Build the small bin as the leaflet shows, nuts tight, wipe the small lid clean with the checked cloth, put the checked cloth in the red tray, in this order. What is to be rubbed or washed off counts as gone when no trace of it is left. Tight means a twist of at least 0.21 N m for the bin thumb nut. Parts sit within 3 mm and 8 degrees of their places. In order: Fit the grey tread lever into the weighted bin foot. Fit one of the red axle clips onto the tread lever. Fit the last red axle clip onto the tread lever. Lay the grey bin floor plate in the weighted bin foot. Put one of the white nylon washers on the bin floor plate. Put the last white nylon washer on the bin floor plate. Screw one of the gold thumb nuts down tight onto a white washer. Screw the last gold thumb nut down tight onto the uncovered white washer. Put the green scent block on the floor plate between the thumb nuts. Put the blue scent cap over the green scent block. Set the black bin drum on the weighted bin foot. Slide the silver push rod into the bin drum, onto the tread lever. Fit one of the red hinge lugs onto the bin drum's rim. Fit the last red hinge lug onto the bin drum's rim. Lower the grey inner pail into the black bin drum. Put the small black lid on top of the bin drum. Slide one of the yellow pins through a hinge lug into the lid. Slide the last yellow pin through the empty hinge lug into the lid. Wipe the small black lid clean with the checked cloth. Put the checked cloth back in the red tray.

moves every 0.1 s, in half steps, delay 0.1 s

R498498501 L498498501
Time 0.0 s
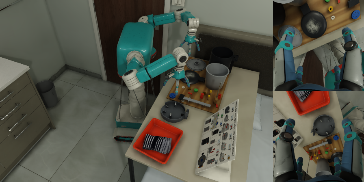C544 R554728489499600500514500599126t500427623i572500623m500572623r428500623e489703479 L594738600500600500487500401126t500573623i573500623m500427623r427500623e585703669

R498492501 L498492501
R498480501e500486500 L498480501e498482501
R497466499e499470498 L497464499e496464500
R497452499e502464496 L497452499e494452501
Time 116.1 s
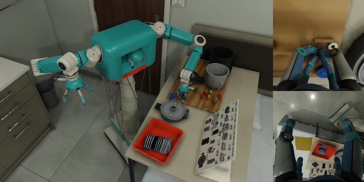C544 R419700445500600501581500558126t500427623i572500623m500572623r428500623e367679483 L581806543500600499532499405008t500509623i513500623m500487623r489500623e609728604

hold
L498492500
L496464496
L486440481
L468436455i496500498e497476450
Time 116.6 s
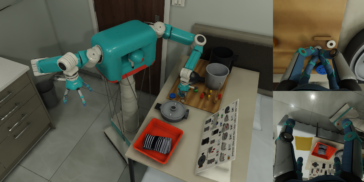C544 R419700445500600501581500558126t500427623i572500623m500572623r428500623e367679483 L580801542500600499532499405000t500506621i508500620m500493620r492500620e610726604

L452446434t500502502i504500503m500496503r496500503
L446456423502498500500t500499502i501500503m500500503r500500503
L447468425t500498501
L454486436500498500500t500495500i497500501m500504501r504500501
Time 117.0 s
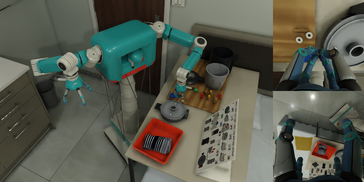C544 R419700445500600501581500558126t500427623i572500623m500572623r428500623e367679483 L569790526500600500533500406002t500507623i511500623m500492623r490500623e606723586

L468498457i495500500m500505500r506500500
L486502481i494500499m500505499r507500499
Li493500499
Lt500495497i494500497m500507496r507500496
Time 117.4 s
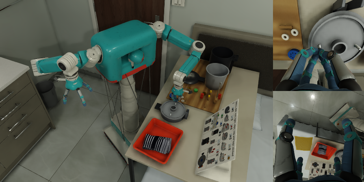C544 R419700445500600501581500558126t500427623i572500623m500572623r428500623e367679483 L565790520500600500533500406000t500506625i509500624m500493625r492500625e602725580

Lt500493497i493500496m500509496r509500495
L507490511t500497498i496500497m500505497r505500496
L519482528t500508499i506500498m500494498r495500498
L533486549t500518500i514500499m500484499r486500499
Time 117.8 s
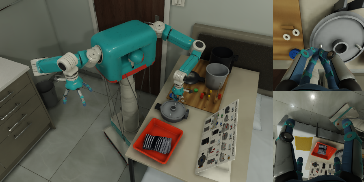C544 R419700445500600501581500558126t500427623i572500623m500572623r428500623e367679483 L566789521500600500533500406000t500506624i509500624m500494624r492500624e603724581

L543496566500502500500t500518499i515500499m500482499r484500499
L547508572
L549516572
L540524562
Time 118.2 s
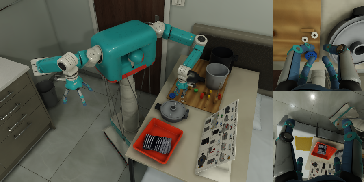C544 R419700445500600501581500558126t500427623i572500623m500572623r428500623e367679483 L575790535500600500533500405033t500524623i522500623m500477623r477500623e609722595

L528528545500502500500
L517522527
hold
L500500502
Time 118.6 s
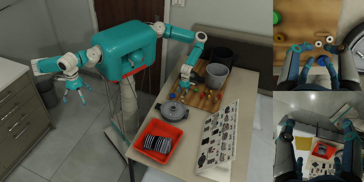C544 R419700445500600501581500558126t500427623i572500623m500572623r428500623e367679483 L581795544500600500532500405036t500525623i524500623m500475623r475500623e611722606

hold
hold
L500510500
L500526498
L500536498502500498500
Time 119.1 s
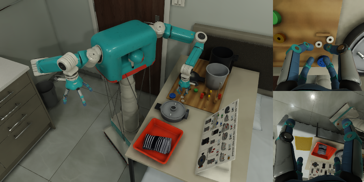C544 R419700445500600501581500558126t500427623i572500623m500572623r428500623e367679483 L581796544500600500532500405036t500525623i524500623m500475623r475500623e611722606

L498538500
L498532502
L498524502
L500514500
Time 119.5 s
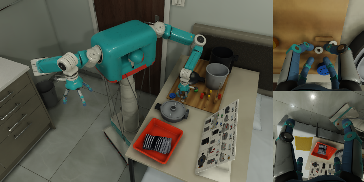C544 R419700445500600501581500558126t500427623i572500623m500572623r428500623e367679483 L581804543501600501532500405036t500525623i524500623m500475623r475500623e610727604

hold
hold
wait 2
Lt500495500i496500500m500504500r505500500
hold
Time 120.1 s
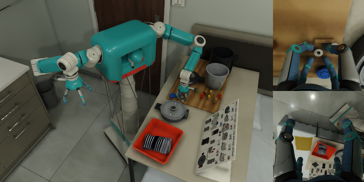C544 R419700445500600501581500558126t500427623i572500623m500572623r428500623e367679483 L581806543501600501532500405036t500525623i524500623m500475623r475500623e609728604

Lm500504500
Lt500495500i496500500m500504500r505500500
Lt500495500i496500500m500504500r505500500
L500498502i496500500m500504500r505500500
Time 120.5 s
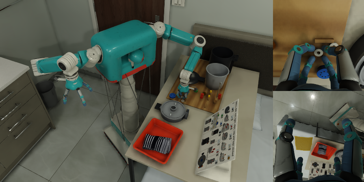C544 R419700445500600501581500558126t500427623i572500623m500572623r428500623e367679483 L581806543501600501532500405023t500517623i519500623m500480623r482500623e609728604

Lt500495500i496500500m500504500r505500500
Lt500495500i496500500m500504500r505500500
Lt500495500i496500500m500504500r505500500
Lt500501500i496500500m500505500r501500500
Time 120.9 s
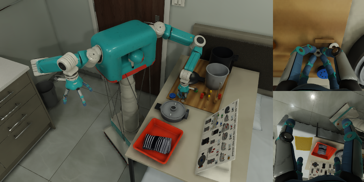C544 R419700445500600501581500558126t500427623i572500623m500572623r428500623e367679483 L581806543501600500532500405015t500513623i515500623m500484623r486500624e609728604

Lt500501500i495500500m500500499
Lt500497499i498500499m500502499r504500498
Lt500493497i494500496m500507496r510500495
Lt500492497i492500495m500509496r511500495
Lt500494497
Lt500496498i492500496m500509496r510500495
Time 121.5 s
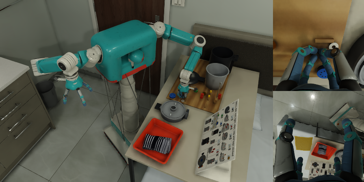C544 R419700445500600501581500558126t500427623i572500623m500572623r428500623e367679483 L581806543501600501532500405008t500509622i512500622m500487622r489500622e609728604

hold
hold
L496470496
L491442487500498500500
L474436462
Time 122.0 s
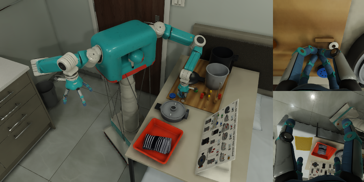C544 R419700445500600501581500558126t500427623i572500623m500572623r428500623e367679483 L580804543501600501531500405008t500509622i512500622m500487622r489500622e610727604

L456444438e490486433
L446454423t500498499i495500498m500505498r506500497e480492414
L446466421500498500500
L451484432
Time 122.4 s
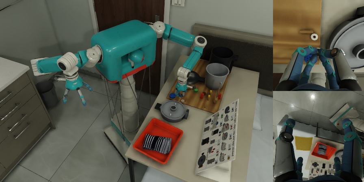C544 R419700445500600501581500558126t500427623i572500623m500572623r428500623e367679483 L572792531501600500532500405008t500509622i512500622m500487622r489500622e608724591

L463498447
L479502472
hold
L498498500
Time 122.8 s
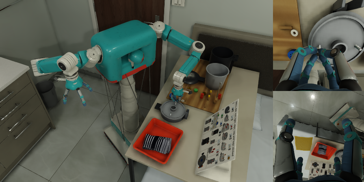C544 R419700445500600501581500558126t500427623i572500623m500572623r428500623e368679483 L565791519501600501533500406008t500509622i512500622m500487622r489500622e602725579

hold
hold
L500500500
L500504500
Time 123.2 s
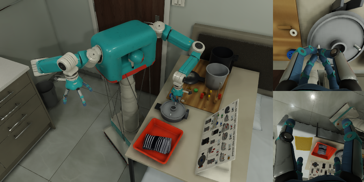C544 R419700445500600501581500558126t500427623i572500623m500572623r428500623e368679483 L564791519501600500533500406008t500509622i512500622m500487622r489500622e602725579

L498508500
L498508500
L498508500
L500508502
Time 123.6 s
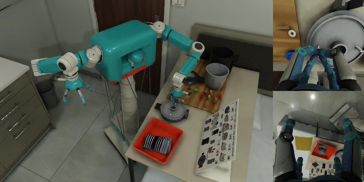C544 R419700445500600501581500558126t500427623i572500623m500572623r428500623e368679483 L564793519501600500533500406008t500509622i512500622m500487622r489500622e601726579

L500506502
hold
hold
hold
L498510502
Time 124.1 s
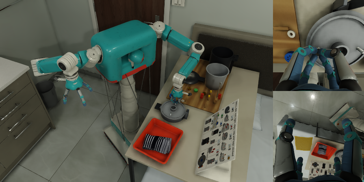C544 R419700445500600501581500558126t500427623i572500623m500572623r428500623e368679483 L564794519501600500533500406008t500509622i512500622m500487622r489500622e601727579

L498522500
L498518500
hold
hold
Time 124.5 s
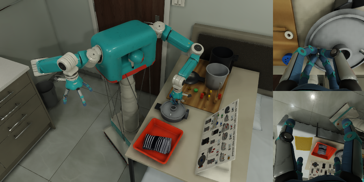C544 R419700445500600501581500558126t500427623i572500623m500572623r428500623e368679483 L564798519501600500533500406008t500509622i512500622m500487622r489500622e600729579

L500496502
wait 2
Lt500499499i496500498m500504498r505500498
Lt500504500i501500499m500499499r499500499
Lt500510501i507500500m500493500r492500500
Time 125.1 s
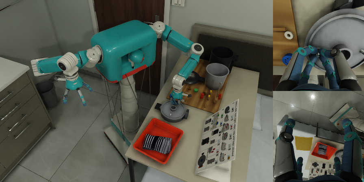C544 R419700445500600501581500558126t500427623i572500623m500572623r428500623e368679483 L564798519501600500533500406008t500509622i512500622m500487622r489500622e600729579

Lt500512502i509500501m500491501r490500501
Lt500509501r490500501
Lr494500501
hold
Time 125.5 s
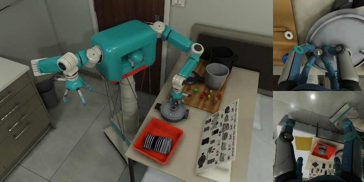C544 R419700445500600501581500558126t500427623i572500623m500572623r428500623e368679483 L564798519501600500533500406027t500521623i520500623m500480623r480500623e600729579

Lr499500500
L500490500
L500478500
L500468502
L498464502
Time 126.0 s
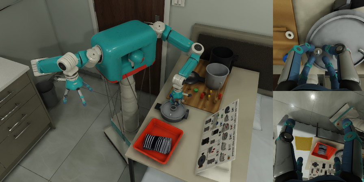C544 R419700445500600501581500558126t500427623i572500623m500572623r428500623e368679483 L564796519501600500533500406029t500521623i521500623m500479623r479500623e601728579

L498472502
hold
hold
hold
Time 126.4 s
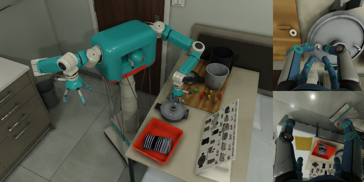C544 R419700445500600501581500558126t500427623i572500623m500572623r428500623e368679483 L564791519501600500533500406029t500521623i521500623m500479623r479500623e602726579

L518490516500482500500
L535484535500466500500
L551498553500458502500
L560518561500456502500
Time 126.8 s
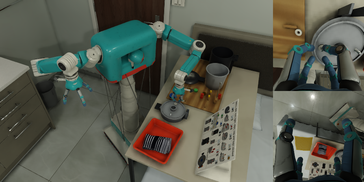C544 R419700445500600501581500558126t500427623i572500623m500572623r428500623e368679483 L568789522501600500545500411029t500521623i521500623m500479623r479500623e604725583

L553534553500460500500
L538538539500466500500
L518522520500480500500
L505506506
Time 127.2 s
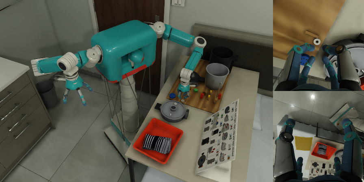C544 R419700445500600501581500558126t500427623i572500623m500572623r428500623e368679483 L579796533500600500569500428029t500521623i521500623m500479623r479500623e608727597

L500498500
L500498500500500500500
L500500500500498500500
L500516500500494500500
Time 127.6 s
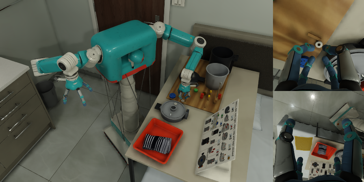C544 R419700445500600501581500558126t500427623i572500623m500572623r428500623e368679483 L580797534500600500571500430029t500521623i521500623m500479623r479500623e608727598

L500532500500492500500
L500536500500494500500
L500530500
L500522500
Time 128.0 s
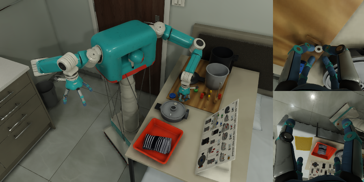C544 R419700445500600501581500558126t500427623i572500623m500572623r428500623e368679483 L580804534500600500575501433029t500521623i521500623m500479623r479500623e607731598

L498516502
hold
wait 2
Lt500495500i495500500m500505500r504500500
hold
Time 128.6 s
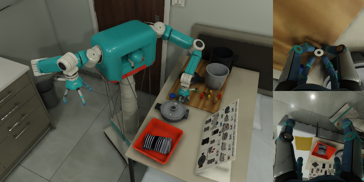C544 R419700445500600501581500558126t500427623i572500623m500572623r428500623e368679483 L580807534500600500575500433029t500521623i521500623m500479623r479500623e606733597

Lt500495500m500505500r504500500
L498500498t500499500i498500500m500501500r501500500
Lt500496498i493500497m500506497r506500497
Lt500493497i489500495m500511495r510500496
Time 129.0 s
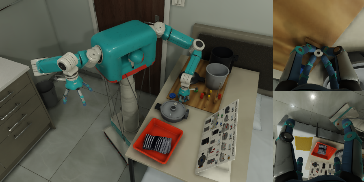C544 R419700445500600501581500558126t500427623i572500623m500572623r428500623e368679483 L580807534500600500575500433019t500516623i518500623m500483623r482500623e606733597

hold
L500498502t500497499i496500499m500504499r503500499
Lt500498499i496500499m500504499r502500499
Lt500498499i495500498m500505498r503500498
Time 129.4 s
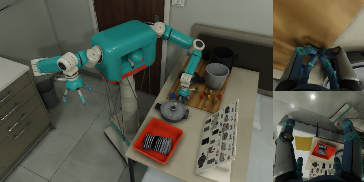C544 R419700445500600501581500558126t500427623i572500623m500572623r428500623e368679483 L580806534500600500574500433010t500512621i513500621m500488621r488500621e606732597

Li494500497m500506497r505500498
L500500502
L500496502
L500490502
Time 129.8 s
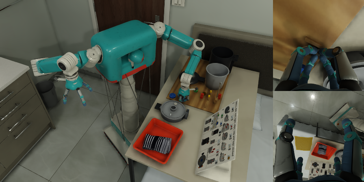C544 R419700445500600501581500558126t500427623i572500623m500572623r428500623e368679483 L580806534500600500574500433009t500511621i513500621m500488621r488500621e606732597

L500486500i497500498m500503498r503500498
L500480500t500501500i498500499m500502499r501500499
L500476500
L500480500
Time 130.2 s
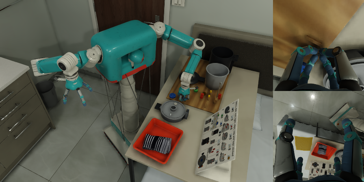C544 R419700445500600501581500558126t500427623i572500623m500572623r428500623e368679483 L580803534500600500575500433009t500511621i512500621m500489621r488500621e607731598

Lt500501501i499500500m500499500r500500501
Lt500501501i500500501
Li501500500
Lt500499500i498500500m500501500r502500499
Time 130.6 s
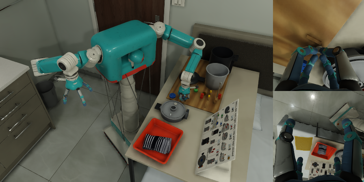C544 R419700445500600501581500558126t500427623i572500623m500572623r428500623e367679483 L580802534500600500575500433010t500513622i512500621m500489621r487500622e607730598

Lt500502502i503500502m500496503r498500502
Lt500509502i510500502m500490503r491500502
Lt500509501m500490502
hold
Lr496500500
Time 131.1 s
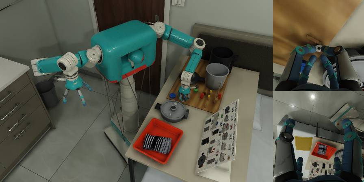C544 R419700445500600501581500558126t500427623i572500623m500572623r428500623e367679483 L580802534500600500575500433024t500519623i518500623m500482623r482500623e607730598

hold
hold
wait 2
L500508500500490498500
L500518500500480498500
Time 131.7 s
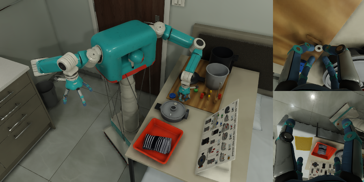C544 R419700445500600501581500558126t500427623i572500623m500572623r428500623e368679483 L580802534500600500575500433030t500522623i522500623m500479623r478500623e607730598

L498520500498484500500
L500514500
L500508502
hold
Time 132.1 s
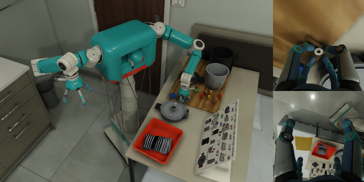C544 R419700445500600501581500558126t500427623i572500623m500572623r428500623e368679483 L580806534500600499581499441030t500522623i522500623m500479623r478500623e606733598

hold
Lt500498500i497500500m500502500r503500500
Lt500497499i495500498m500506498r506500498
Lt500497499i494500498
L498500500i498500499m500502499r502500499
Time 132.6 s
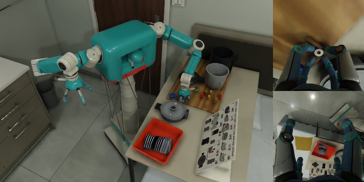C544 R419700445500600501581500558126t500427623i572500623m500572623r428500623e368679483 L580807534500600499581499441027t500520623i520500623m500480623r480500623e606733598

L498504500t500498499i497500499m500503499r503500499
hold
Lt500498500i497500499m500503499r503500499
Li497500499m500503499r503500499
